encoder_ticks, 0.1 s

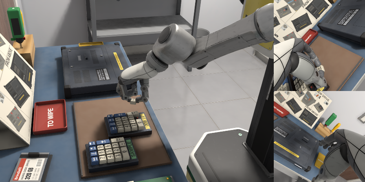R joints 92 71 -59 113 -101 87 -117, 562 -178 257, 0 0 -100, 100 0 0, 104, tips 9 -10 133, 25 112 135, 7 113 135, -11 113 131. L joints 102 69 -121 119 47 -33 79, 653 225 54, 0 1 -100, -94 33 1, 3, tips 17 -37 123, 19 -64 124, 7 -49 68, -12 -47 61. Torso joints 610. Camera 826 956 569, -21 -82 -54, -97 23 2
3095,2852,1374,3329,901,3040,716,104,9,-10,133,25,112,135,7,113,135,-11,113,131,3205,2838,675,3401,2579,1671,2941,3,17,-37,123,19,-64,124,7,-49,68,-12,-47,61,610

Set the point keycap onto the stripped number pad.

3094,2852,1373,3329,900,3039,717,104,9,-10,133,25,112,135,7,113,135,-11,113,131,3253,2842,601,3364,2725,1842,2665,0,17,-44,120,20,-58,121,7,-48,69,-12,-47,61,610
